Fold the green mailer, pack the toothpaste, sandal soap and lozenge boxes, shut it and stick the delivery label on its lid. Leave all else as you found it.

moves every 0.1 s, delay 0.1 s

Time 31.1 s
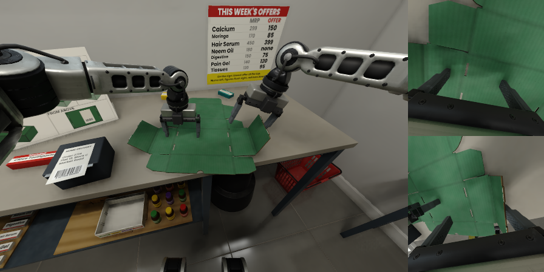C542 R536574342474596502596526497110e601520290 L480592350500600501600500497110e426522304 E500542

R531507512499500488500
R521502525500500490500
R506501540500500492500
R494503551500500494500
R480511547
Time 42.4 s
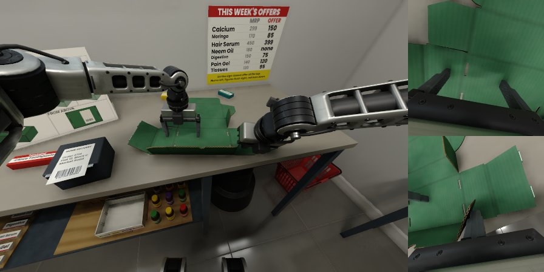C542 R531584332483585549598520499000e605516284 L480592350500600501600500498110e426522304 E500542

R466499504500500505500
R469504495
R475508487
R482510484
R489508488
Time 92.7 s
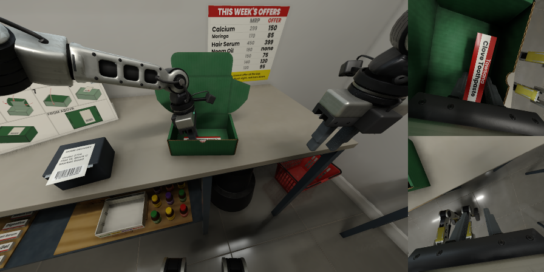C542 R567559303500600507600500501035e624514255 L494589335523597490501490401045e426512301 E500542

hold
hold
L500500500
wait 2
L500474501
L499448501500501500505
L495440498501505501500
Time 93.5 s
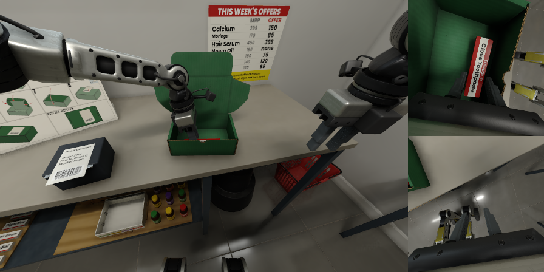C542 R567559303500600507600500501035e624514255 L494579335523597491501490400046e425507299 E500542

L490451491502512502515
L482468481504523503500
L474484472506534504514
L470492468507539504500
L469493467507539504515
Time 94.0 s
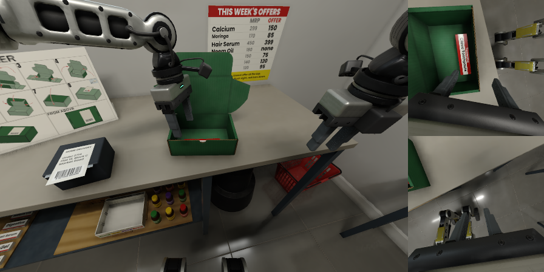C542 R567559303500600507600500501035e624514255 L483563324513599491456498410075e415500292 E500542

L469493467507539505500e473493480
L469493467507539505514
L470493467506539505500
R500500500 L472493469506536504500
L483496481504523503500
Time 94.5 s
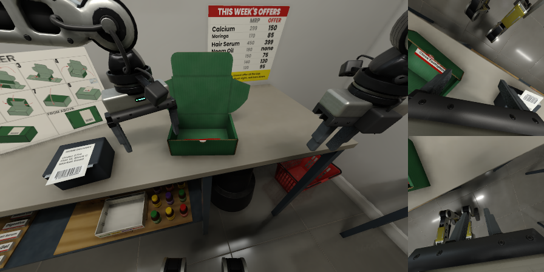C542 R567559303500600507600500501035e624514255 L467559307501600499408501460104e400499280 E500542

L494499493
L500500500
hold
B501500498
B506500488
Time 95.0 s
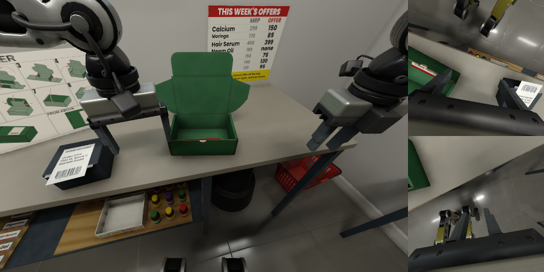C542 R567559303500600507600500501035e624514255 L466559305500600500406500467104e398499279 E500542

B514500472
B523499456
B527499449
R501501500 B525499453
L500500500 B517499467
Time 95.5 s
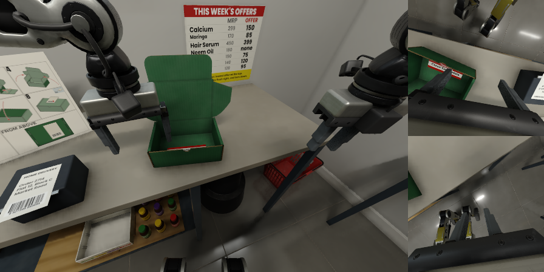C542 R567559303500600507600500501035e624514255 L466559305500600500406500467104e398499279 E500542

R500499499 B507500484
B498500485
B494500472
B492500456
B492500451
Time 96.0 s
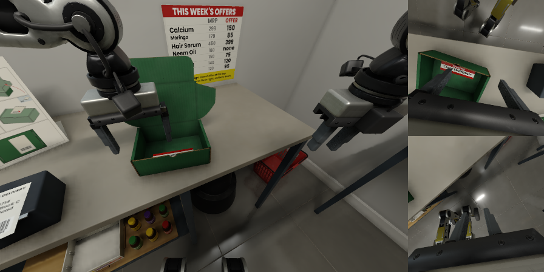C542 R567559303500600507600500501035e624514255 L466559305500600500406500467104e398499279 E500542

B493500458
B496500476
hold
R499500501
L499500500
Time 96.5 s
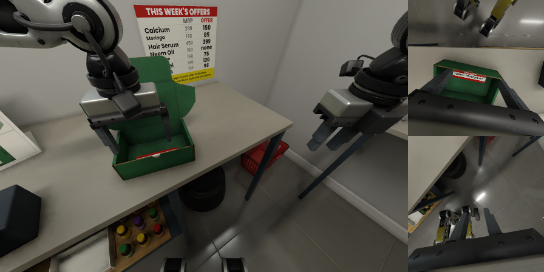C542 R567559303500600507600500501035e624514255 L466559305500600500406500467104e399499279 E500542

hold
hold
L496501501501500500500
L474505505504500501500
L451509509507500503500
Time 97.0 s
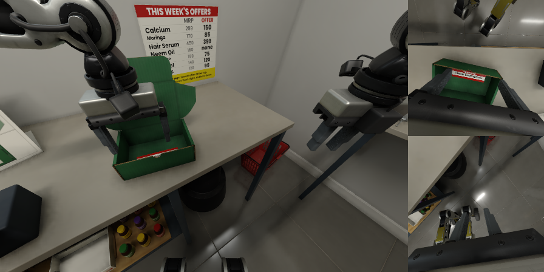C542 R567559303500600507600500501035e623514255 L461560306499600503406500467104e395501277 E500542

L439511511509500503500
L438512512510500504500
L438512512510500504500e468528458
L438511512510500504500
L438510512510500504500
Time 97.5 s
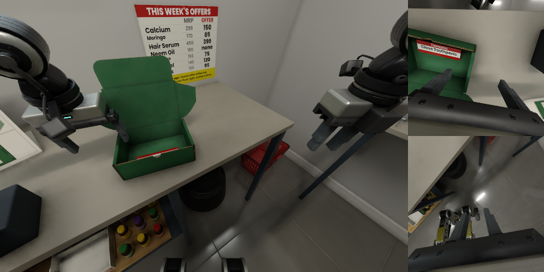C542 R567559303500600507600500501035e624514255 L429566313494598520406501467104e376516256 E500542

L438511513510500504500
L439512517510500505500
L443511524511500505500
L455510539511500505500
L468509552511500505500
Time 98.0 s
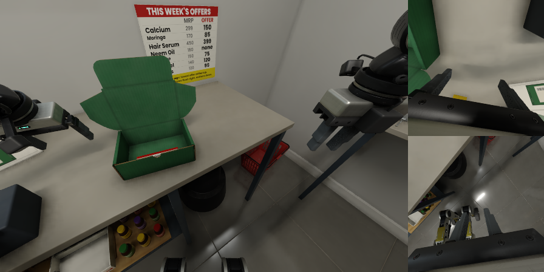C542 R567559303500600507600500501035e624514255 L399571325487592538406501467104e371529242 E500542

L482507561511500505500e507481530
L490505565511500504500
L494503567511500504500
L496505566511501504500
L497505566511501503500
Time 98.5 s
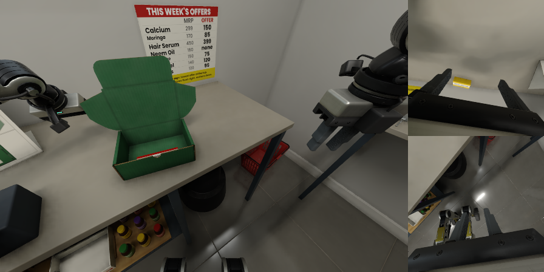C542 R567559303500600507600500501035e624514255 L393575358481582554406499467104e377521261 E500542

L496505566511500503500e525496545
L496504567511500504500e530498546
L497503562511501504500
L500502540
hold
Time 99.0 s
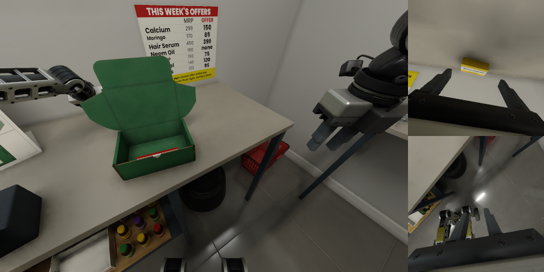C542 R567559303500600507600500501035e624514255 L390578387477572566405499468104e391522282 E500542

L502498503502500500500
hold
hold
hold
hold
L497513510500504500500
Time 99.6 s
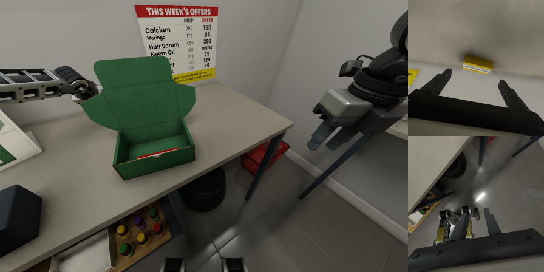C542 R567559303500600507600500501035e624514255 L391577388477571567405500468104e391522282 E500542

L493525518500507500500
L492526518
L495518514
L498513512
L497513510
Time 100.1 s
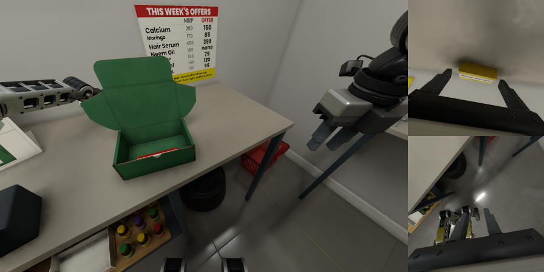C542 R567559303500600507600500501035e624514255 L388588396481571568404500474104e397530289 E500542

L498509506
hold
hold
L500499500500500500460
L499500500500500500460
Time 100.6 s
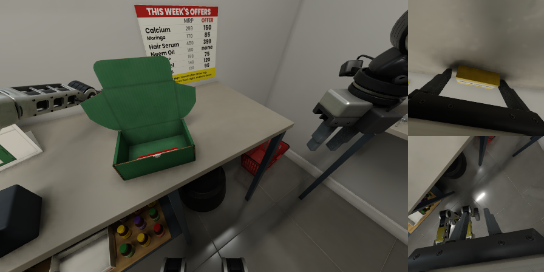C542 R567559303500600507600500501035e624514255 L387590398481571568404500474090e399532290 E500542

L499500500500500500460
L500500500500500500490
L500500500500500500490
L500500500500500500490
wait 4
L501474494
L503452485499500500500
L504455464495502500500
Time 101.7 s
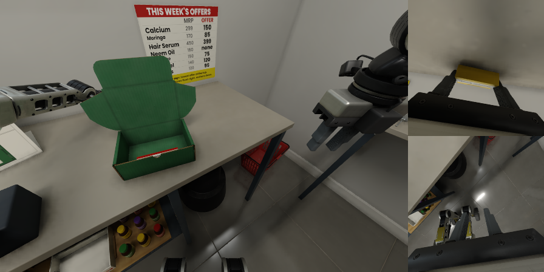C542 R567559303500600507600500501035e624514255 L388583396481571568404500473078e395526287 E500542

L505477446491503499500e467477460
L505489436489503499500e467485454
L506493433489503499500e470494453
L506495433489503499500e474501454
L506495433489503498500e478505454
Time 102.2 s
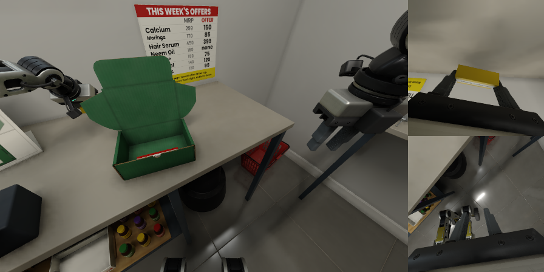C542 R567559303500600507600500501035e624514255 L390573370484579559403497478078e381520268 E500542

L506495433488503499500
L509495433488504499500
L518493437488504499500
L529492443487504499500
L544491456487504498500
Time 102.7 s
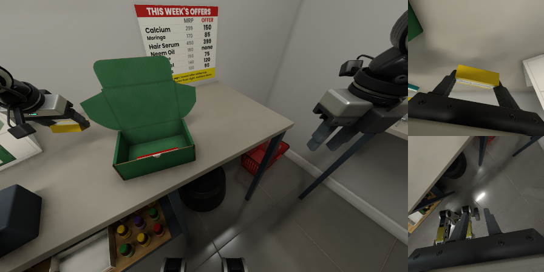C542 R567559303500600507600500501035e624514255 L396569332489591541401495485078e372527244 E500542

L555491468488504498500
L561491476489504498500e510473527
L564491480489504498500
L564491482489504497500
L565491482489504497500
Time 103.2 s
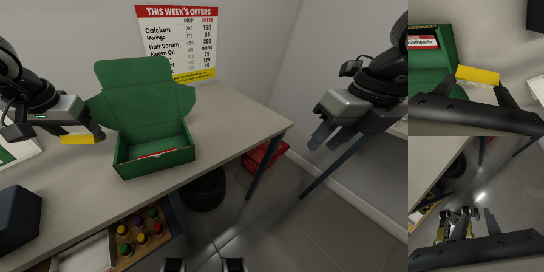C542 R567559303500600507600500501035e624514255 L426565317494597522400496493078e377515258 E500542

L564490482489504497500e531468539
L564490481489504498500e536468538
L564490482490503497500e540472536
L561491483490503497500
L539495488493502498500
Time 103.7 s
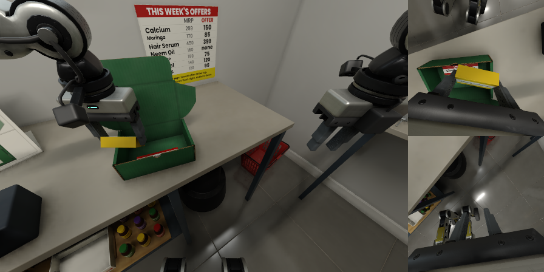C542 R567559303500600507600500501035e624514255 L459560308499600504400499500078e396499277 E500542

L515498495
hold
hold
L501500500
hold
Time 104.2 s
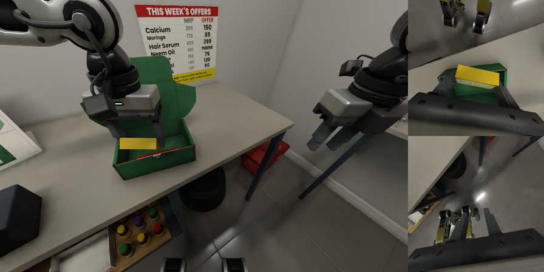C542 R567559303500600507600500501035e624514255 L466559306500600500400500501078e399499279 E500542

L501500500
hold
hold
hold
B499500504
B497500517
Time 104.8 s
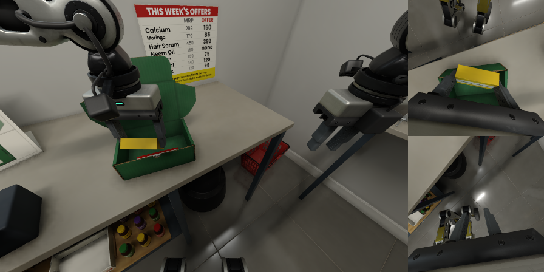C542 R567559303500600507600500501035e624514255 L466559306500600500400500501078e399498279 E500542

B494500534
R499500500 B491500550
L499500499 B488499561
R499500500 B487499567
B487499566
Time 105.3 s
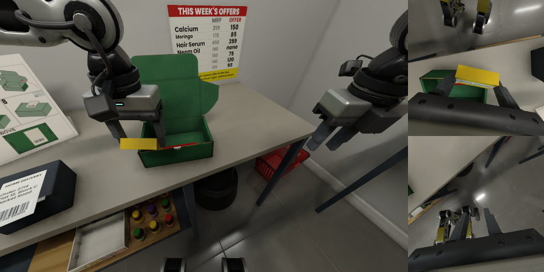C542 R567559303500600507600500501035e624514256 L466559305500600500400500501078e399499279 E500542

B489500559
B491500546
B494500530
R501500500 B498499513
L501500501
